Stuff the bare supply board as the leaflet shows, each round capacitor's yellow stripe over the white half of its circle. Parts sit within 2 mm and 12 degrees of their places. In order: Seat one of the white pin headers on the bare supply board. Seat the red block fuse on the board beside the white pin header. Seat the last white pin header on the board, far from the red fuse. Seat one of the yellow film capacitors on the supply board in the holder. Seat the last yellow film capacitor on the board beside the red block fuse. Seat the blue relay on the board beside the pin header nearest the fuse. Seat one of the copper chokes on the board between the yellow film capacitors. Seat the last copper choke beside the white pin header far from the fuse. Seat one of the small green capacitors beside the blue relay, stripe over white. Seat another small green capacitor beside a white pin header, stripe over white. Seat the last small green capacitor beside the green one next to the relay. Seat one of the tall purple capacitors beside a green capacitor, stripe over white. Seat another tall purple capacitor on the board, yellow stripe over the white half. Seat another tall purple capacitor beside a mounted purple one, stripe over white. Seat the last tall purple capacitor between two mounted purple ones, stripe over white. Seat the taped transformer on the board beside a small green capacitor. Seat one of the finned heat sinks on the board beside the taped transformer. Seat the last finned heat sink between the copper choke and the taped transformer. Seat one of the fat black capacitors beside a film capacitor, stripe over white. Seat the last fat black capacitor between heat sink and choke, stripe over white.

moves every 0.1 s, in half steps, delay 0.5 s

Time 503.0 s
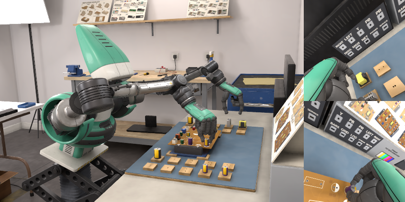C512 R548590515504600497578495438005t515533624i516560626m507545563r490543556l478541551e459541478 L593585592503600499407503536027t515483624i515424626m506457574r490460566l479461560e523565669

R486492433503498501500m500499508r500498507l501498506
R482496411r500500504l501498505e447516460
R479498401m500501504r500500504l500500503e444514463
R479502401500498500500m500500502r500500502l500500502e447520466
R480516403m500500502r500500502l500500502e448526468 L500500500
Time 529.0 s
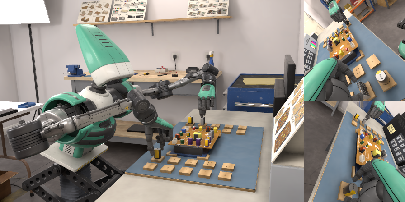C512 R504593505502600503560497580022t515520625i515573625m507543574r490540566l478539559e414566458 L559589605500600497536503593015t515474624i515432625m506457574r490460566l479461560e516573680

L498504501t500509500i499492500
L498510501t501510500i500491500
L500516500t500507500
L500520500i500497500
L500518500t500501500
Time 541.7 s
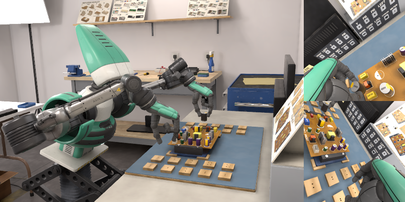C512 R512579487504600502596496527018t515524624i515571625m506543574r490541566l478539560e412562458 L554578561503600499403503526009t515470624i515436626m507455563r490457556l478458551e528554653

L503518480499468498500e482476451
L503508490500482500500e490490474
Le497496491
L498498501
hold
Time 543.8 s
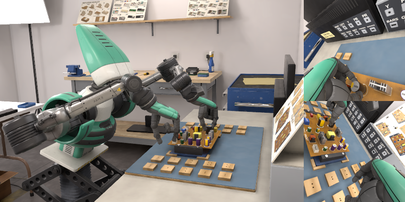C512 R512579487503600502596496527018t515524624i515571625m506543574r490541566l478539560e412562458 L556588547504600502409505458010t516470624i516436626m507455563r490457556l478458551e523538620

Lt501500500i500501500
L500502500t500501500i500499500
L500498500t500501500i500498500
L500488500t500502500i500498500
L499474504t500503500i500497500
L500460517499512498500t500508500i500493500m500501504r500500503l500501503
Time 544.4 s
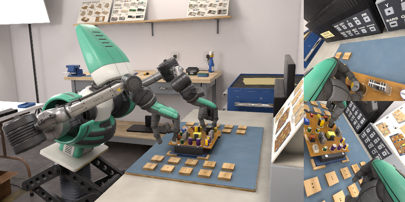C512 R512579487503600502596496527018t515524624i515571625m506543574r490541566l478539560e412562458 L556588547504600502409505458010t516470625i516435626m507455563r490457556l478458551e523538620

L500450536500526500500m500501506r500501504
L502454557500542500500m500500506r500503505l501502506
L501464572500554500500m500500506r500502505l500501504e500500621
L500480583500562500500m500500505r500500504l500500503e492514641
L501492589501566502500m500501504r500499503l500500502e483534647
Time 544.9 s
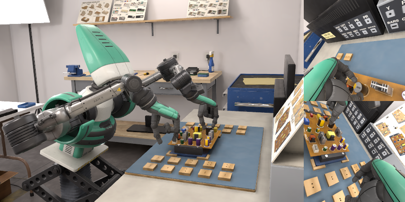C512 R512579487503600502596496527018t515524624i515571625m506543574r490541566l478539560e412562458 L556585547504600502409505459015t516474625i515432626m507455563r490457556l478458551e523538620

Re498496501 L501498591501568502500t499500500r500500502e474552644
L503500590501568502500r500500502e465564632
L503498590501568502500l501500501e453562617
L501500591501568502500r500501501
L501500585501566502500r500501501
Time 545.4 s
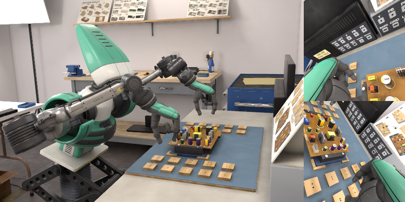C512 R512578487503600502596496527018t515524624i515571625m506543574r490541566l478539560e412562458 L556576565506600500400506505024t516480625i515426626m507456572r490459563l478460557e522537648

L503500578503560501500l500501501
L504498563502548499500
L501498544500534500500
L500500523501518502500
hold
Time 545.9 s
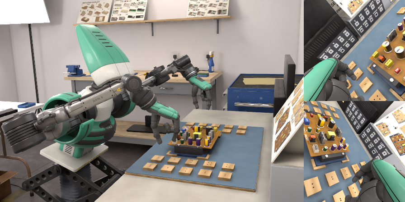C512 R512579487503600502596496527018t515524624i515571625m506543574r490541566l478539560e412562458 L556576590504600497423505564024t515480625i515426626m507457574r490460566l479460559e511553681

L500500500502502499500
hold
L500498500
hold
hold
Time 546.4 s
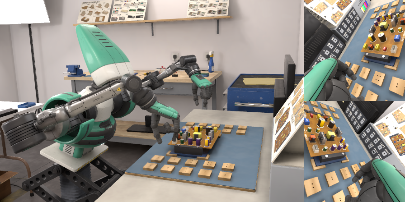C512 R512578487503600502596496527018t515524624i515571625m506543574r490541566l478539560e412562458 L556576602502600496448504585024t515480625i515426626m507457574r490460566l479461560e504561691

L500500500
hold
hold
hold
hold
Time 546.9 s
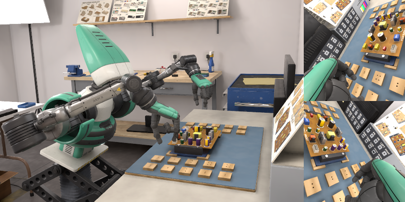C512 R512578487503600502596496527018t515524624i515571625m506543574r490541566l478539560e412562458 L556576602503600497449504586024t515480625i515426626m507457574r490460566l479461560e504561691

hold
hold
hold
hold
hold
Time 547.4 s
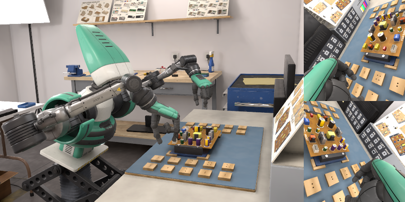C512 R512578487503600502596496527018t515524624i515571625m506543574r490541566l478539560e412562458 L556576602503600497449504586024t515480625i515426626m507457574r490460566l479461560e504561691

done
